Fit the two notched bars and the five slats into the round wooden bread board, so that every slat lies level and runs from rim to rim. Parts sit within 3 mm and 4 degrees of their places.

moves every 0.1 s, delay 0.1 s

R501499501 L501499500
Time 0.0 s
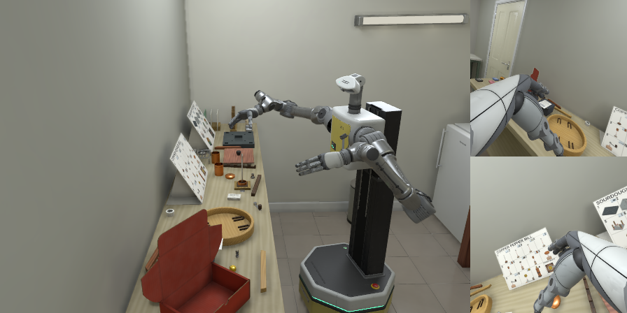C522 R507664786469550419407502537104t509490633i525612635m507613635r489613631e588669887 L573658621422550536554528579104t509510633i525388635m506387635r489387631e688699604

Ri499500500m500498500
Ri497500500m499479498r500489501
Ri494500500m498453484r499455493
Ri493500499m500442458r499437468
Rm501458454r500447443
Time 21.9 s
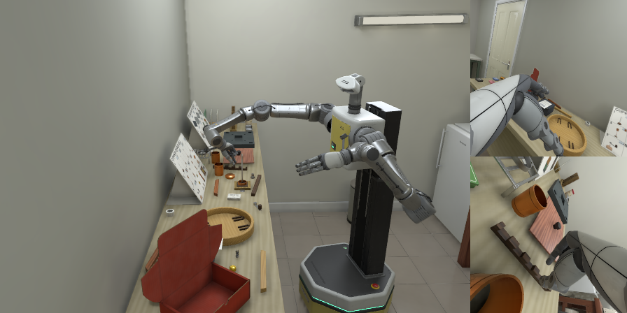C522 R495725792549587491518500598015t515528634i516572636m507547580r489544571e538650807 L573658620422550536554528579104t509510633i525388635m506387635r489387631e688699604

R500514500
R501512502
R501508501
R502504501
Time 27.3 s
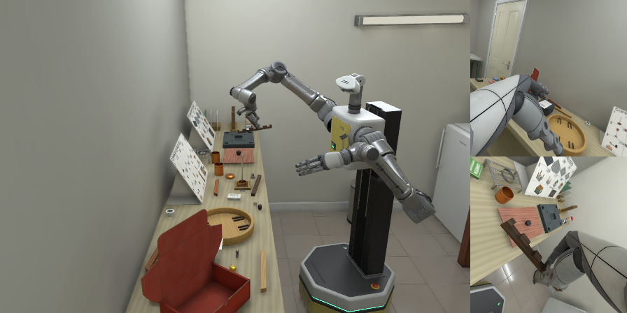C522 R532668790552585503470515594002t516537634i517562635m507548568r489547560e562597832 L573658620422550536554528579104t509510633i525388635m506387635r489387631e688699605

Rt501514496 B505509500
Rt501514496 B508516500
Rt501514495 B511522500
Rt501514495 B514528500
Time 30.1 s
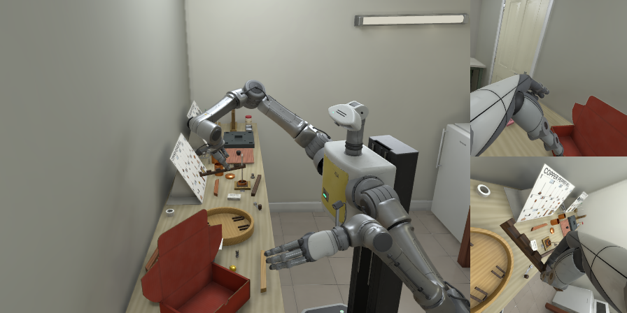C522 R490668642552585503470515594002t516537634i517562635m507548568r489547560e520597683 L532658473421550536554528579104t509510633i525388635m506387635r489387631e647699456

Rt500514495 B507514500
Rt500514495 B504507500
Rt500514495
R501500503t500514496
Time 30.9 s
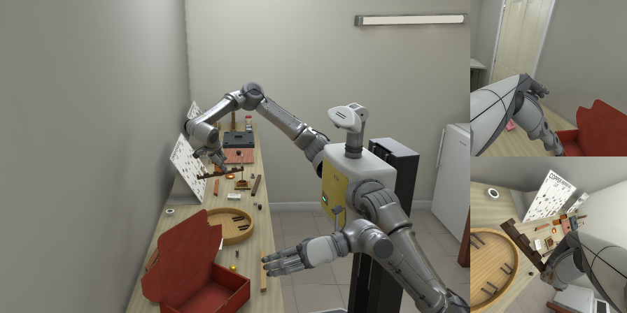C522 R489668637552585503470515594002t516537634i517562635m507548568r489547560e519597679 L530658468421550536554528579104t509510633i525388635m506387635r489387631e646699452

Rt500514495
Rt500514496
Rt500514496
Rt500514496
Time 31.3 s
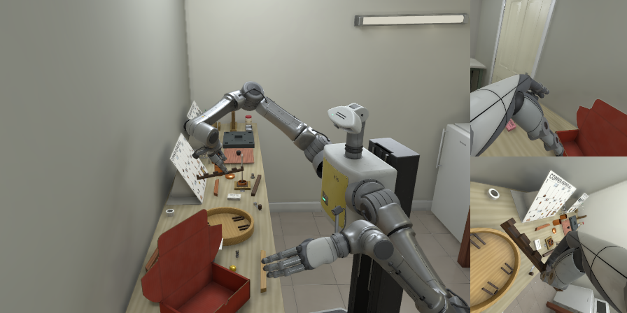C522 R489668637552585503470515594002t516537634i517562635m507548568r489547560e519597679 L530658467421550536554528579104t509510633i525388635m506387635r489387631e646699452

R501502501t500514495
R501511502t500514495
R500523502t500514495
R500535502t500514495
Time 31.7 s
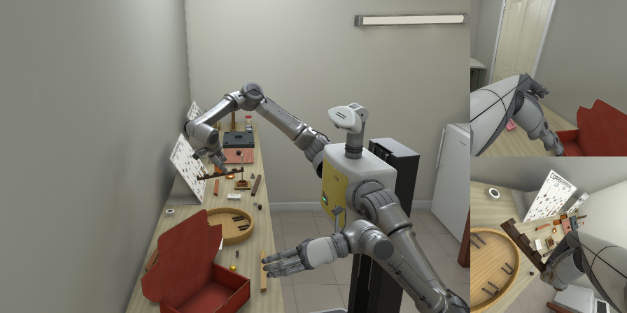C522 R489671637552585503470515594002t516537634i517562635m507548568r489547560e517599679 L530658467421550536554528579104t509510633i525388635m506387635r489387631e646699452

R500543503t500514496
R500548503t500514496e486520495
R500551503t500514496e485522493
R500551502t500514495e484525493
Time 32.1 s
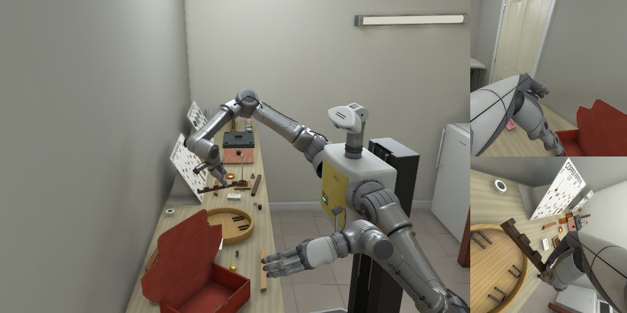C522 R488688637552585503470515594002t516537634i517562635m507548568r489547560e513605678 L530658468421550536554528579104t509510633i525388635m506387635r489387631e646699452

R500549502t500514495e485525493
R500544502t500514495
R501536502t500514495
R501528502t500514495
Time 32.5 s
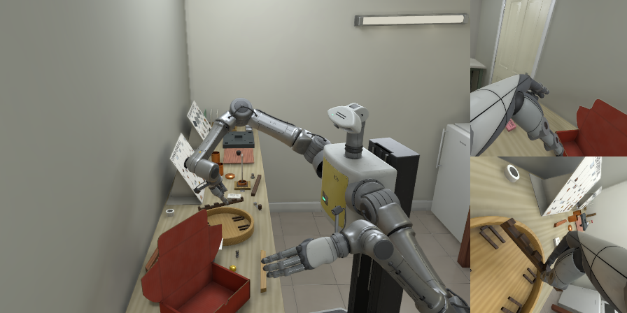C522 R488711638552585503470515594002t516537634i517562635m507548568r489547560e506617675 L530658467421550536554528579104t509510633i525388635m506387635r489387631e646699452

R501521501t500514496
R501511501t500514496
Rt500514496
Rt500514495i502488496
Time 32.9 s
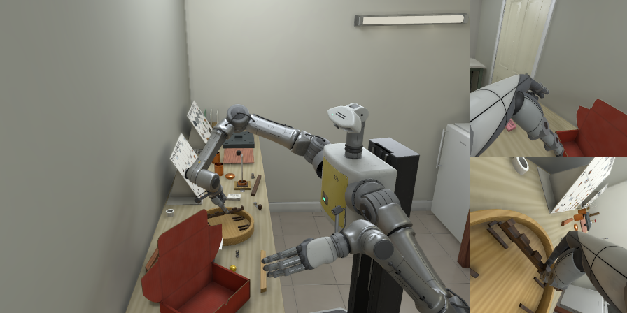C522 R488718638552585503470515594002t516537634i517562635m507548568r489547560e504621674 L530658467421550536554528579104t509510633i525388635m506387635r489387631e646699452

Rt500514495
Rt500514495
Rt500513495i502487495
R500499500t500513496i502486495
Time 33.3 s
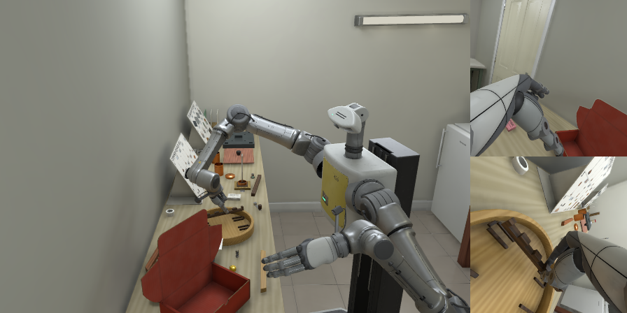C522 R488718638552585503470515594001t517538634i518563636m507548568r489547560e504621674 L530658467421550536554528579104t509510633i525388635m506387635r489387631e646699452

Rt500513496
R500499501t500513496
Rt500514496
Rt500514496
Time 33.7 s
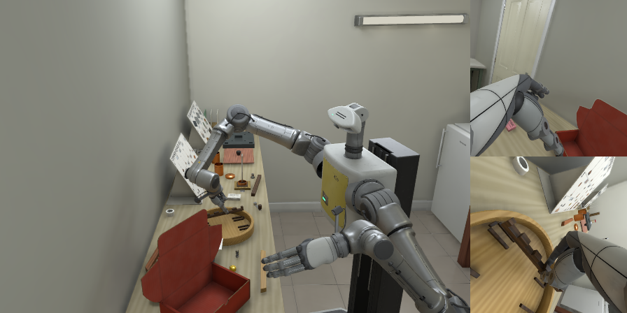C522 R488718638552585503470515594002t516537634i518562635m507548568r489547560e504621674 L530658467421550536554528579104t509510633i525388635m506387635r489387631e646699452

Rt500514495
R501499501501499501500t500514495
R501499500502498503500t500514495
R502503500t500513495
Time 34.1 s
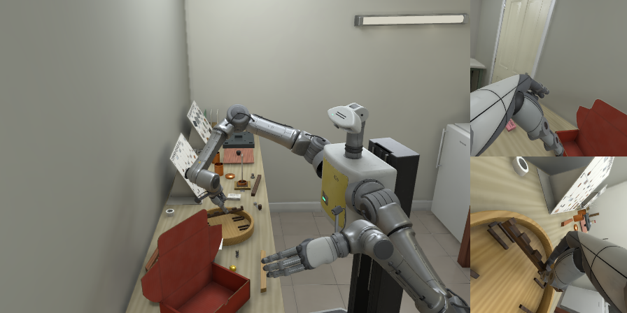C522 R488718638551586504469514594001t516538634i517562635m507548568r489547560e504621674 L530658468421550536554528579104t509510633i525388635m506387635r489387631e646699452

R502510501499499501500t500513495
R501515502t500513495
R500515502t500513496
R501512502t500513496
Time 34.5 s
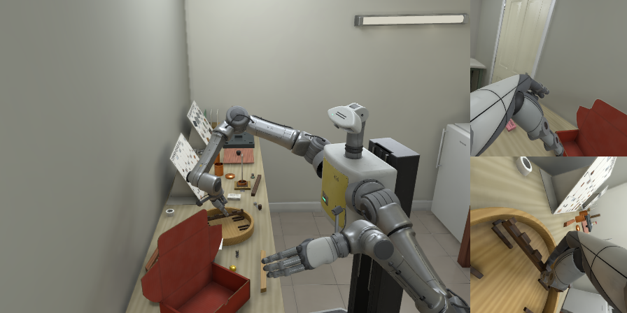C522 R488723638550587505467514593001t516538633i518562635m507548568r489547560e503623673 L530658468421550536554528579104t509510633i525388635m506387635r489387631e646699452

R501508501t499513496
R500504500t500514496
R498502500t500514496
R498502501499500501500t500514496
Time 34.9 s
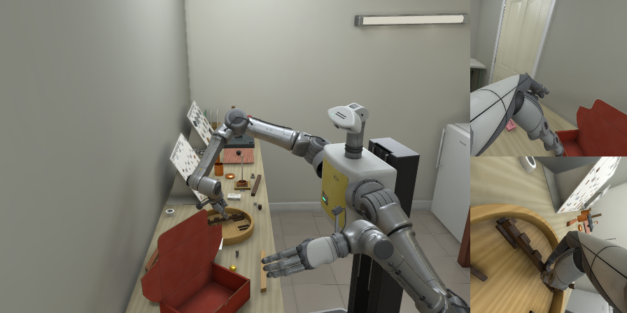C522 R488726638550587505467514593002t516537634i518562635m507548568r489547560e502625672 L530658467421550536554528579104t509510633i525388635m506387635r489387631e646699452

R500502501499500503500t499513495e500499498
R501502502499500503500t499514495e501497500
R501501504499500502500t499514495e501498501
R501501504503500502500t499513496
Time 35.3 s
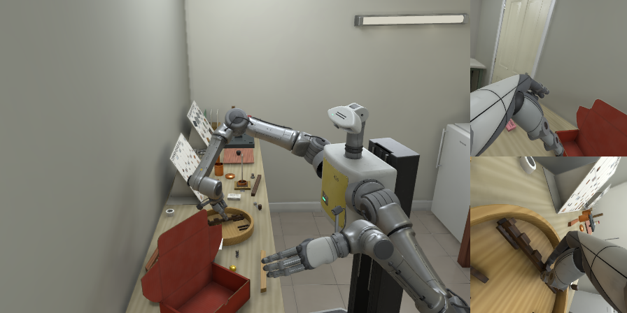C522 R487727638547588504467514593001t516538634i517562635m507548568r489547560e502624672 L530658467421550536554528579104t509510633i525388635m506387635r489387631e646699452

R502500500508500504500t499513496
R502501498511500504500t500514496i502488496
R502502497511500504500t500514496
R502501498508500503500t500514495
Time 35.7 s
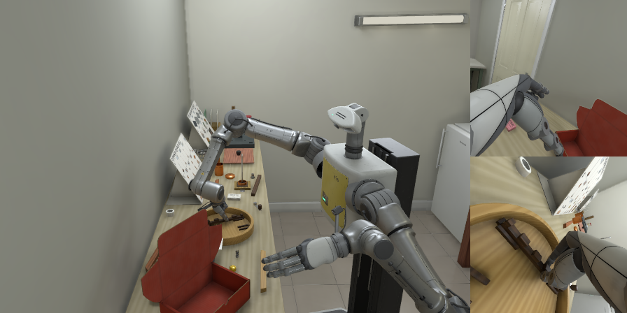C522 R487728638542589516467499594001t516538634i518562636m507548568r489547560e501625664 L530658467421550536554528579104t509510633i525388635m506387635r489387631e646699452

Rt500513495i502487495
Rt499513496
Rt499513496
Rt499513496
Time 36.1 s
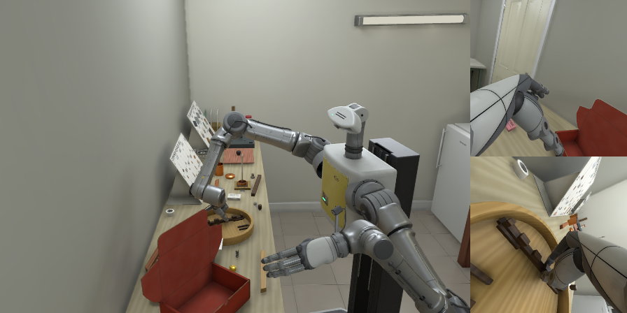C522 R488728638541589519466496594001t516537634i518562635m507548568r489547560e500625662 L530658468421550536554528579104t509510633i525388635m506387635r489387631e646699452

Rt499513495
R501500501t499513495
R502501501t499513496
Rt499513496
Rt499513496
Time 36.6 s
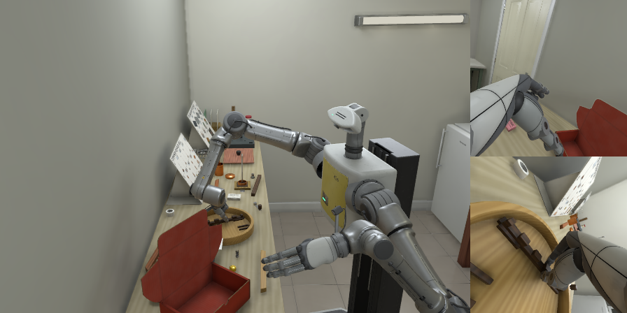C522 R488728638541589519466496594001t517538633i518562635m507548568r489547560e500625662 L530658467421550536554528579104t509510633i525388635m506387635r489387631e646699452

Rt499513496
Rt499513496
Rt500509497i501490497
R501499500t500503499i500497499
Rt500499500i500501500
R502500500
Rt500499500
Rt500499500i500500499
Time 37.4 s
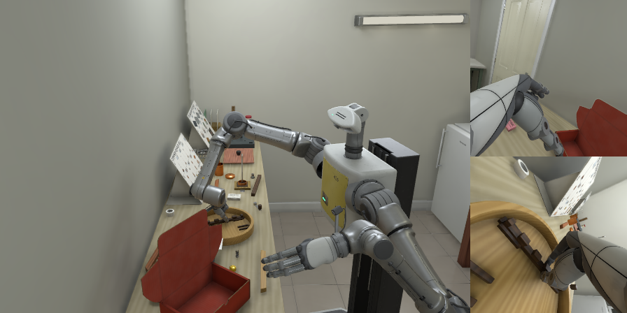C522 R488728637541589519466496594004t516537634i518565636m507548568r489547560e500625662 L530658467421550536554528579104t509510633i525388635m506387635r489387631e646699452

Rt500496500i500502499
Rt499494500i499507499m500500502r500498504
Ri498508500m500500505r500497507
R500499501i499505500m500498508r500497507
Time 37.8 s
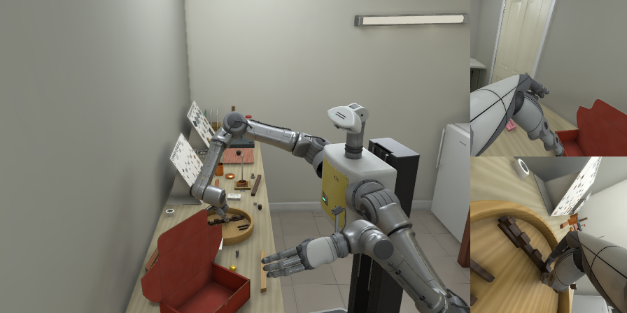C522 R488728637541589518466496594010t516532633i517570635m507548569r489545562e500625662 L530658467421550536554528579104t509510633i525388635m506387635r489387631e646699452

R500493501t500500501i500499501m500499508r500499506
R501482501t500500501i500497500r500500505
R499472500500499499500m499499503
R494465499502496497500m499500502
